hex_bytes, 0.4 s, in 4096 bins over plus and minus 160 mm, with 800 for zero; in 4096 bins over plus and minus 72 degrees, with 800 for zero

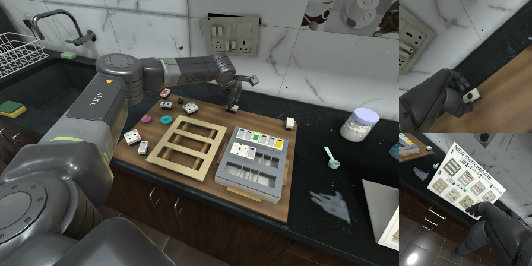R 552 319 -128, 0 100 0, 41 0 91, 96, tips 15 -12 123, 21 106 124, 4 106 125, -13 107 122, -28 104 102. L 127 484 646, 0 100 0, -48 0 -88, 37, tips 15 -21 124, 24 -73 126, 6 -73 125, -10 -40 66, -22 -39 60. Base. Head 38 44. Camera 543, -1 72 70, 100 2 0

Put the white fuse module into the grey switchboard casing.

8008008008008008000008008008008008008008008008008008008008008008007F97FF8968008008009E6800800800800800800800800800800800800800800800800800800800800
